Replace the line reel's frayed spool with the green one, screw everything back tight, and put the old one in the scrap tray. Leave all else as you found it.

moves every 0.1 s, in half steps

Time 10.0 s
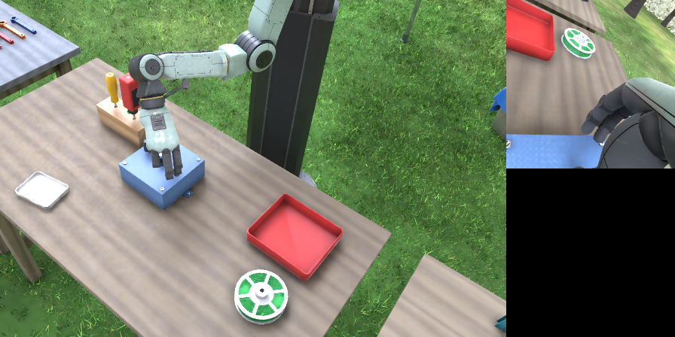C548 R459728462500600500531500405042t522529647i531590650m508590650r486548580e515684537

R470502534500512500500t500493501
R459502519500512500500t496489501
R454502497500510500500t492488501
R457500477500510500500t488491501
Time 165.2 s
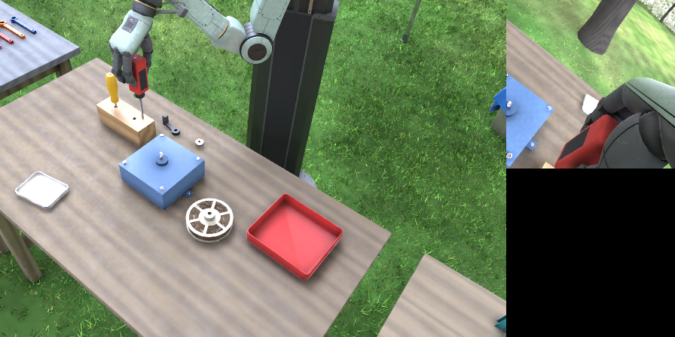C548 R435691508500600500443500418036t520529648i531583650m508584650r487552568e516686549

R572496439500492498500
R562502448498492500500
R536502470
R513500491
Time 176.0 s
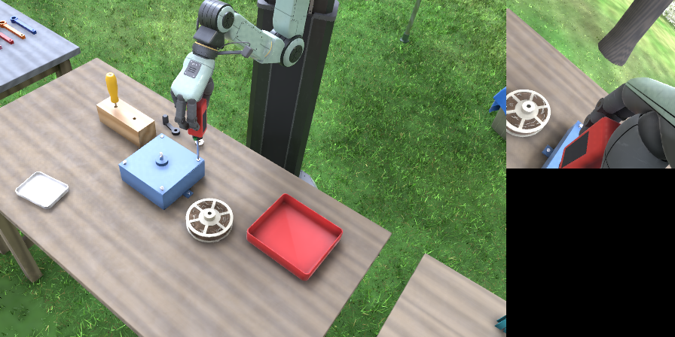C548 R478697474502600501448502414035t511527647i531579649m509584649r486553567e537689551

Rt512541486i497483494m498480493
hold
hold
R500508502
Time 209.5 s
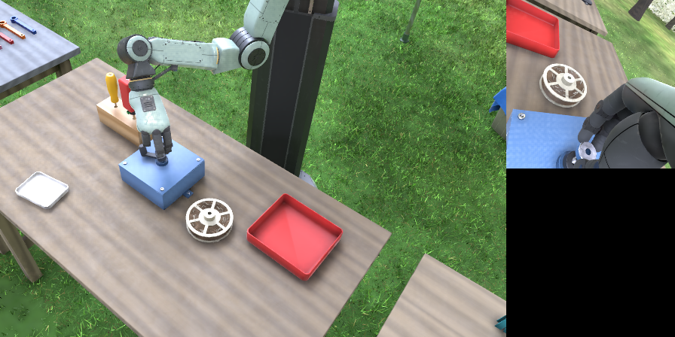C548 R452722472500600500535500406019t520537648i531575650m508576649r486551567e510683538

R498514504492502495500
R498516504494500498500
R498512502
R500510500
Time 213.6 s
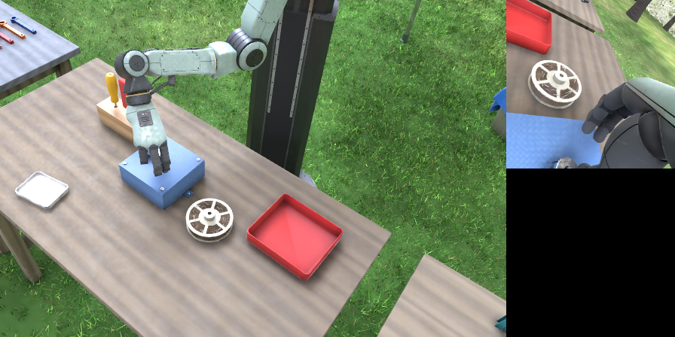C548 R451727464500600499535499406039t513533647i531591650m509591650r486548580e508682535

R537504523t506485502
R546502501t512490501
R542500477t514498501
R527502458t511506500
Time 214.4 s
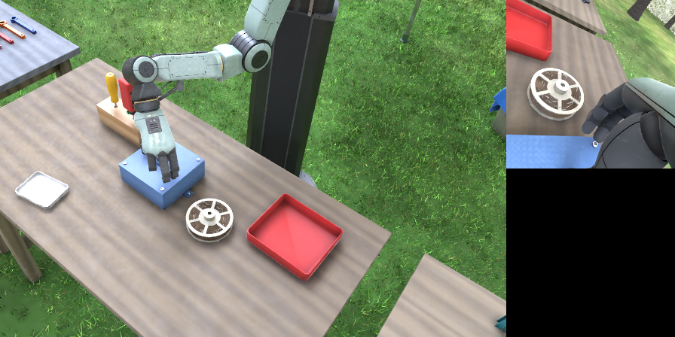C548 R456728458501600500534500406049t529524648i531591650m509591650r486548580e510682533

R466500524t491501500
R479502541t490495501
R499502546t492489501
R519504541t497484502
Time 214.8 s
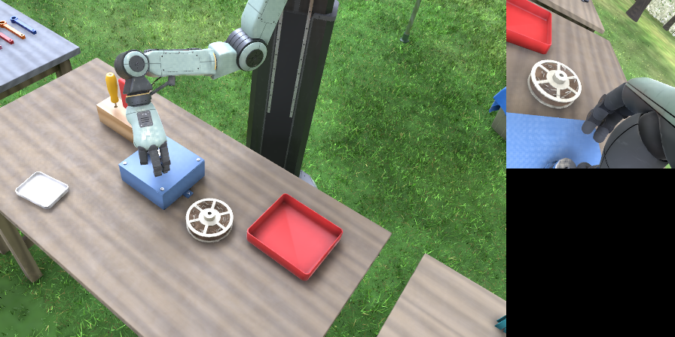C548 R451727464500600499535499406040t513533646i531591650m509591650r486548580e508682535

R537504523t503484502
R546504501t509489502
R540502475t511497502
R525502458t510505501
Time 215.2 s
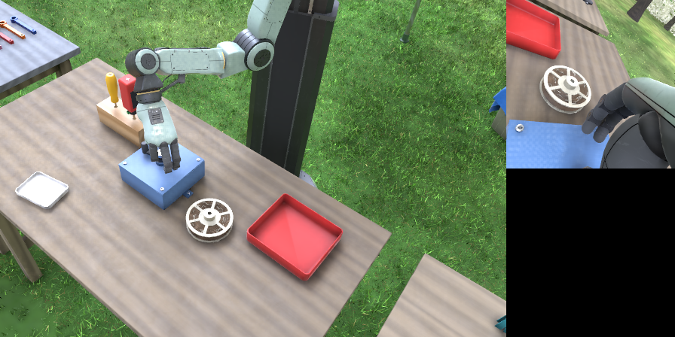C548 R458728466500600500535500406065t517507649i531591650m509591650r486548580e514684538

R501500454t506511500
R481500461t500516500
R465500478t494514499
R458500499t492512500
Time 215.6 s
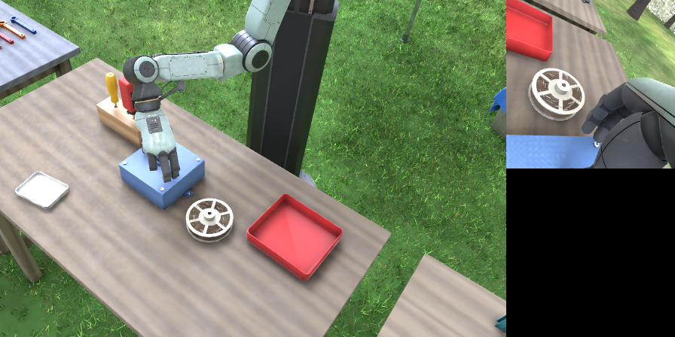C548 R456728458501600500534500406050t531522649i531591650m509591650r486548580e510682533

R462500523t489504499
R477500541t489497500
R501502544t491491501
R521504540t496486502
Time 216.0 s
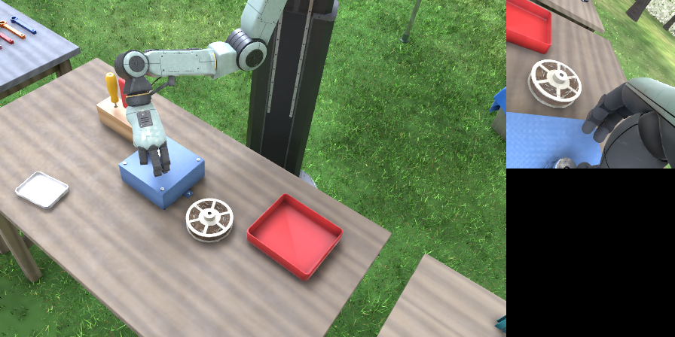C548 R451727464500600499535499406039t513533646i531591650m509591650r486548580e509682535

R537504523t502485502
R546504501t509488502
R540504477t513496501
R527504458t514505501
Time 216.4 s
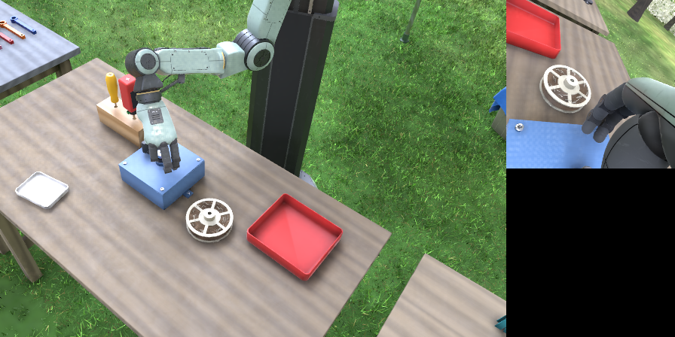C548 R458728466500600500535500406065t514507648i531591650m509591650r486548580e514684538

R505500452t510513501
R483500457t502518500
R463500477t496515499
R456500499t490515499
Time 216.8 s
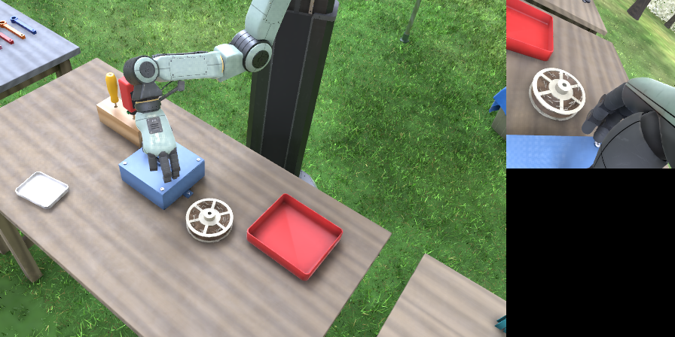C548 R457728459501600501534500406057t537516649i531591650m509591650r486548580e510682534

R461500519t484513499
R468500532t480507500
R483502537t474498501
R500502534t472488502
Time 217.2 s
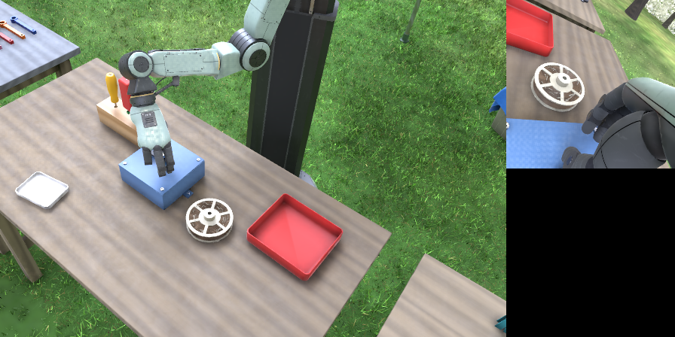C548 R454728464501600500533499406030t537542644i531591650m509591650r486548580e510683536

R513502521500498502500t471479503
R520500503t472472503
R517500483t475467503
R508500466t480466501
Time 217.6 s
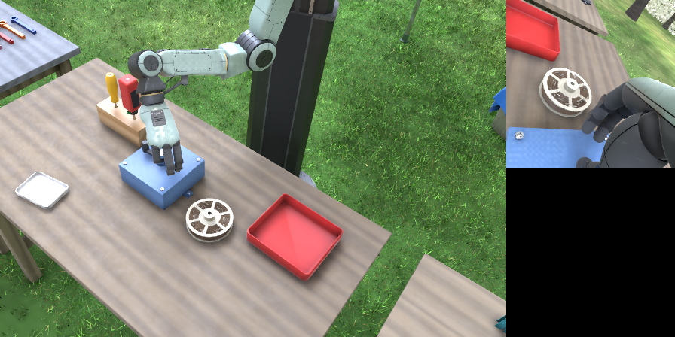C548 R460728464501600499534499406037t517535646i531591650m509591650r486548580e515684538

R491502461t483469500
R470502466500498502500t485475498
R451502481t484482497
R440502498t488495499i500499500m500497499
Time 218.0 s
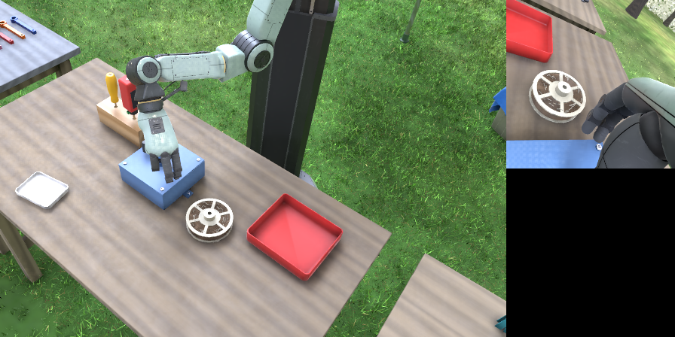C548 R458728458501600501533500405055t527517649i531591650m509591650r486548580e511683534

R436502526t490505500i500495501m500494500
R446506552t493503500i500492500m500491499
R487504567t505508500i500490500m500489500
R522498564t504511500i500489500m500489500
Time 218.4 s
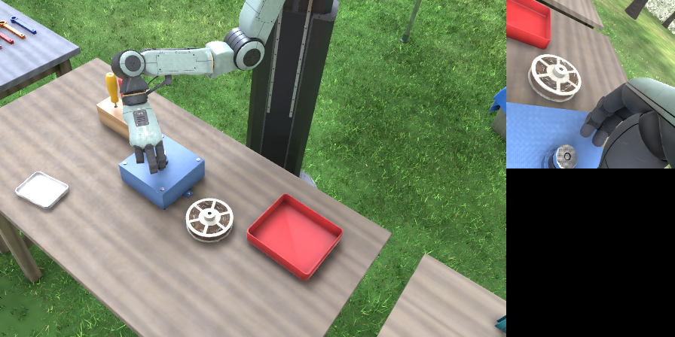C548 R448729467501600500533499406040t518524649i531583650m509582650r486548580e508682536

R527498538t502511500i500489500m500490500
R513500509t500510500i499495500m500495500
Rt500509500i499495500m500500499
Rt500500499i499499499m500498498r500500499
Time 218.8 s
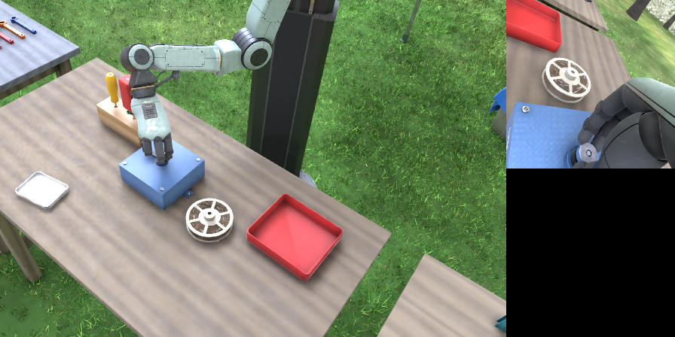C548 R452728472500600500534500406022t519534649i531574650m509575650r486548580e511684539

R498500502t501506497i499495498m499495498r500500497
R500500500t502519493i498488496m499488496r500500496
R500502500500504500500t504533487i497481493m499482492
R498500500500526500500t505541482i497478491m499479490r500500497
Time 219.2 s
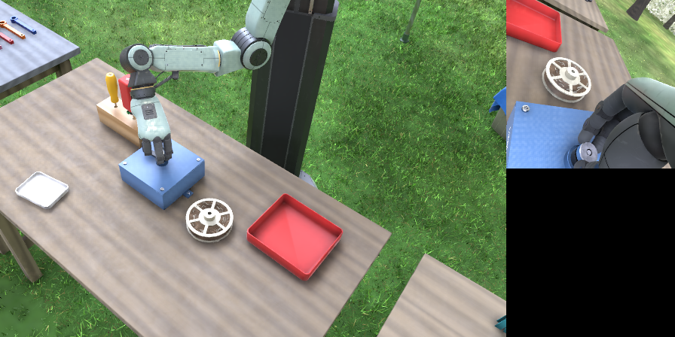C548 R452729472500600500533500406018t519536648i530573649m508574649r486549576e511684539

R498500500500552500500t506541481r500500497
R498500500500562500500t507543480i496478491m498477489r500500497
R498500500500564502500t510542481r500501497
R496500500500564502500t512539483i496480492r500501497
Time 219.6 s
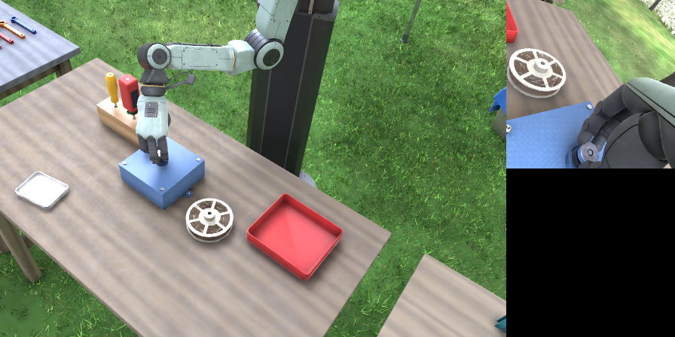C548 R453729472501600499492499400017t513537647i531571649m509575650r486549573e523687544

R494500500502564500500t514536485i497482493m498478490r500501497
R496502502502564500500t514533487i497484494m498481491r500501497
R498500502500560502500t516529490i496488496m498483493r500501497
R500500502500538502500t517526492i496488496
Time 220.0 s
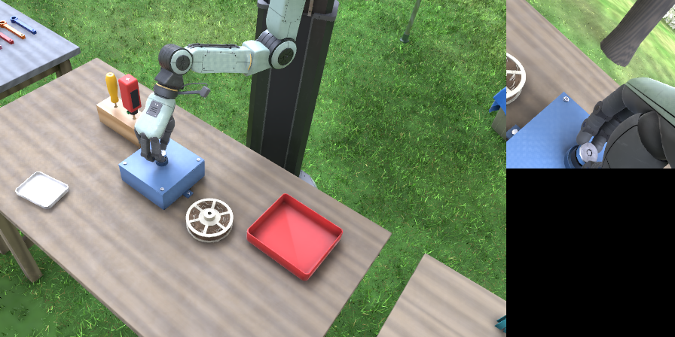C548 R452729472501600499448500415015t510538646i532571649m509573649r486550569e532688549

Rt519523493i497488495m498486494r500501498
Rt518520494i497488495m498489495r500501499
Rt518517495i498489496m499492497
R506500498t517521494i496484495
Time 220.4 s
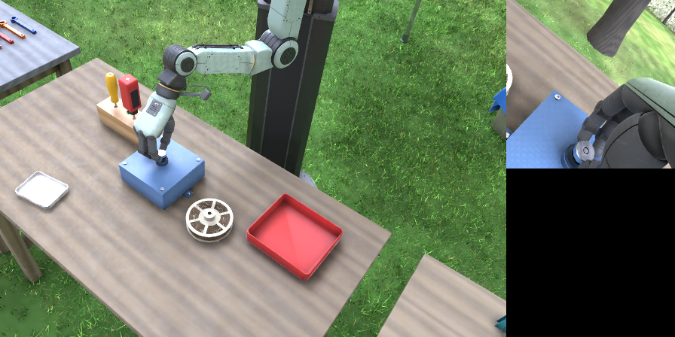C548 R451729472500600499443499418014t514538647i531574650m507568648r486551567e533688549

Rt517535485i496476490m500489494r500500501
R506500496500504500500t516542480i495472488m499485492
R506500496500526498500t516544478i494469486m499482491
R508498495500548498500t517544478i491469486m499485493
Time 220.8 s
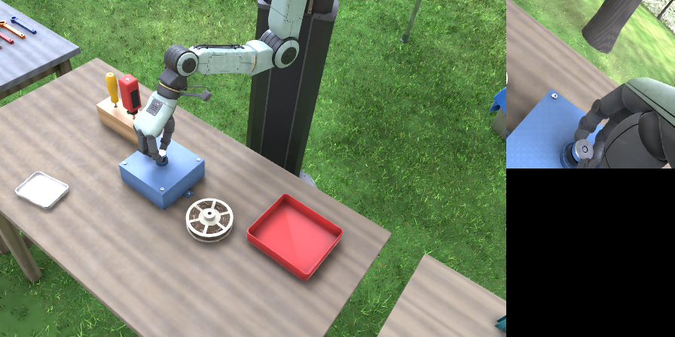C548 R451729473500600499436499423009t516540647i537573650m506561645r486551568e534689550

R509498493502556500500i489468485m500492497r500500499
R507500492502556500500m501496499
R505500492500540500500
Rt511540480i494472488m500489493
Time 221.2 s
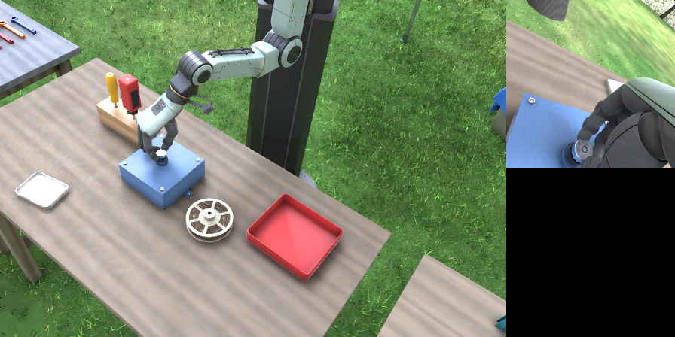C548 R451728473500600499412499452007t513541646i531574651m507560646r486551567e536689550

hold
hold
R505498492t514533486i498474491m502492496
R505496492t507514496i500489497m502497498
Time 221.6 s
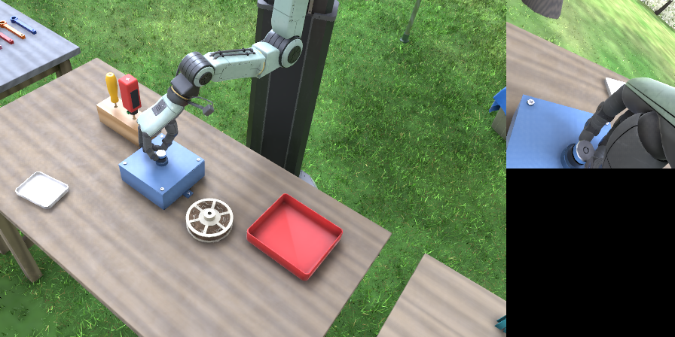C548 R451728473500600499412499453004t509543645i529575651m504558644r486551567e536689550

Rt501500500i500501500m501500500
R505496490t500499500i499501500m500501500
R505494492t501499500i499501500
Ri499501499m500500499
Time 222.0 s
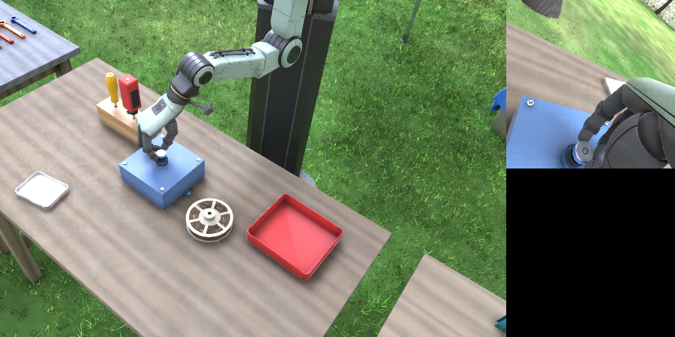C548 R451728473500600499412499453009t508541645i530577651m504560645r486551567e536689550

R504496494t502498500i499502499m500502500r500500501
R504498494t505494501i499505499m499510501r500499503
R502498494t509489502i500508499m500519503r500498507
R505492492t512484503i501509500m503527504r500497508
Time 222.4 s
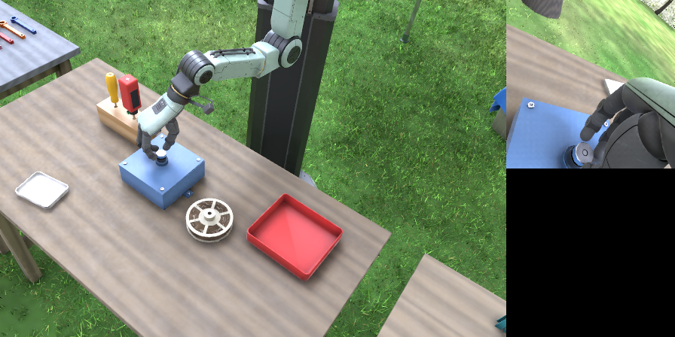C548 R452727472500600499412499453021t512535646i529581650m503569646r486550570e536689550

R513472485t508487502i501508500m503522503r500498508
R524454476t503493501i501504500m504510502r500499506
R539468461500486500500t500499500i501501500m502501501
R550492447502474500500
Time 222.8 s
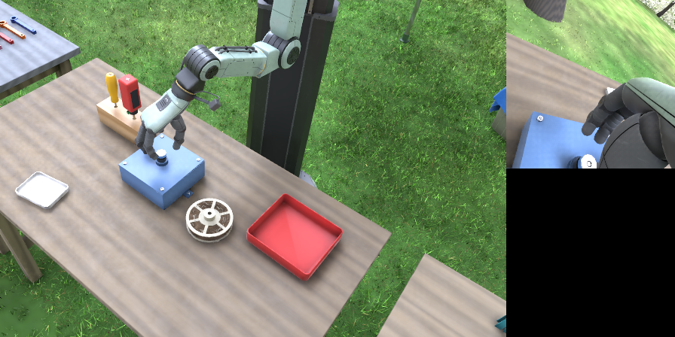C548 R457720467500600499414499449046t520523648i530588650m507589650r487548579e535688548

R556506438502472498500
R561510432500472498500
R563510430498474500500
R563510430498474500500m501500500
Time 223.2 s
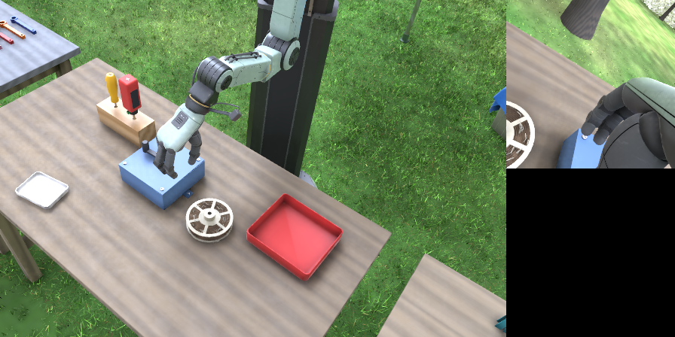C548 R470722452499600500426500433045t520524648i531588650m508588650r486548579e534688545

R565512430498474498500
R563512430498472498500
R558518438500474500500
R550528447500478500500
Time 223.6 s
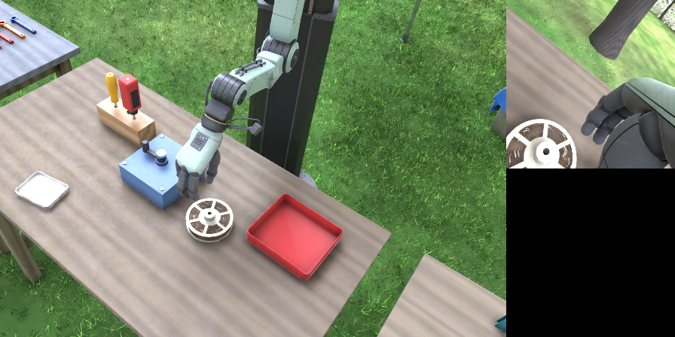C548 R484725438499600501441500419045t520524648i531588650m509588650r486548579e533688540

R533548464498488498500
R517564483498496498500
R506548494
hold
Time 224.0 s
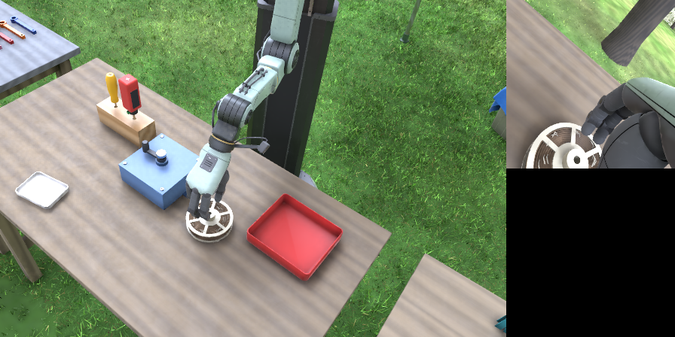C548 R489736432500600500446500416045t520524648i531588650m509588650r486548579e534687539

hold
R500500502
R500504502
R498520502
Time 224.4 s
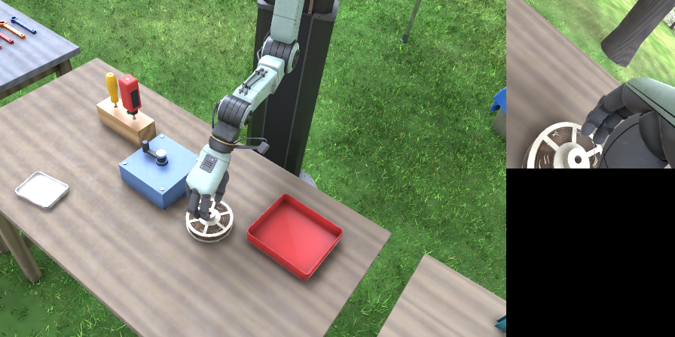C548 R489736432500600500446500416045t520524648i531588650m509588650r486548579e534688540

R496534502
R496532500
R498524500t500501500i500498500m500498500
R500514500t500504500i500495500m500495500
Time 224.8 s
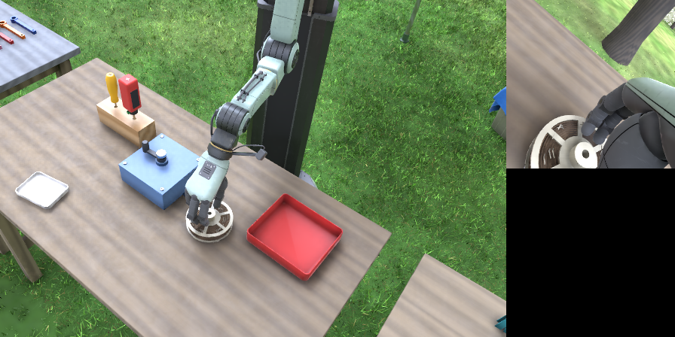C548 R488742432500600500446500416044t520524648i531588650m509588650r486548579e534688540

R500508500t500508500i500491500m500492500
Rt500510500i500490500m500490500
R500500500t499510500i500495500m500495500
Rt499502500i500495500m500495500
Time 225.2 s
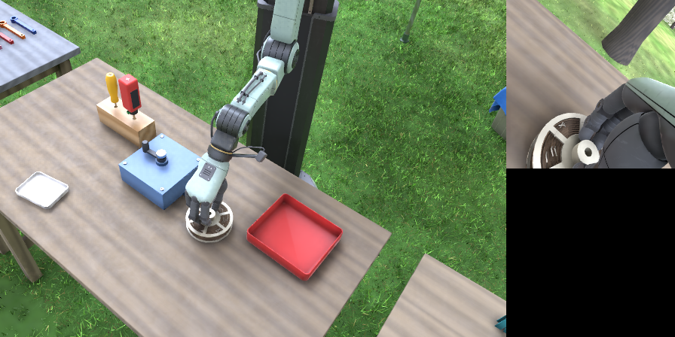C548 R488744432500600500446500416026t520533649i531578650m509578650r486548579e534688540

Rt500501499i499498499m500499499
Rt501507498i499494498m499495498r500501498
R500496500t502516496i499492498m499493497r500500496
R500490500t502517495i499492498m499492497
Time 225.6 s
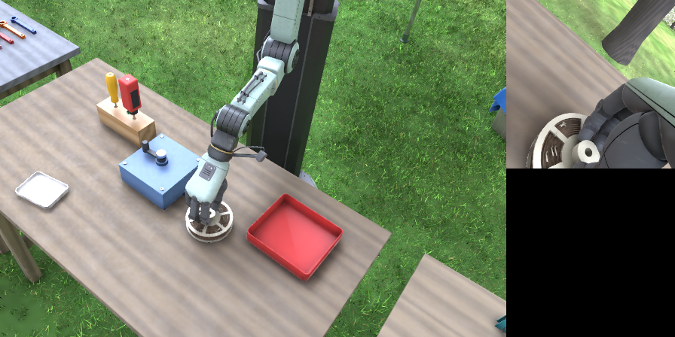C548 R488743433500600500446500416024t520534648i531576650m508577649r486549577e534688540

R500488500t502518495i499491498m500491497r500500497
R504486500i498490497r500500497
R520460495r500500497
R543432491r500501497
